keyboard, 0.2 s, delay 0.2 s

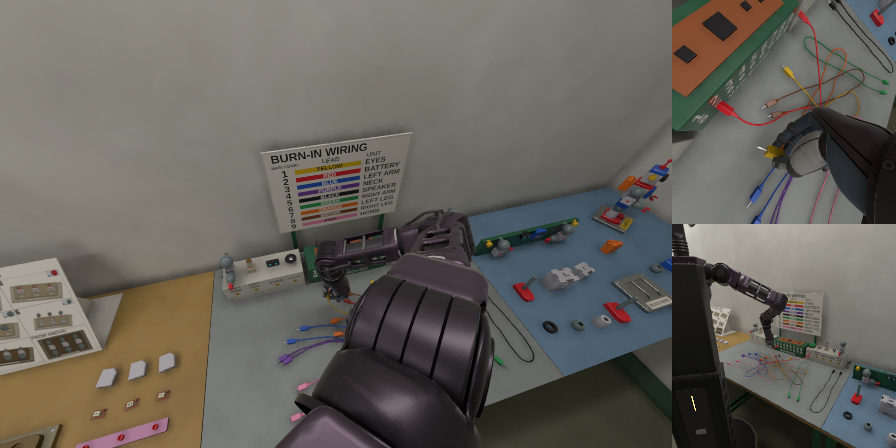R -25 686 366, -50 86 -9, 85 51 14, 6, tips 10 30 104, 20 48 106, 5 50 105, -8 35 48, -18 34 43. Base. Head -60 46. Camera 795, 0 72 69, 100 0 0

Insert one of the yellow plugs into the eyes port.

> a44 f17 s18 k1 e1 j5 x6
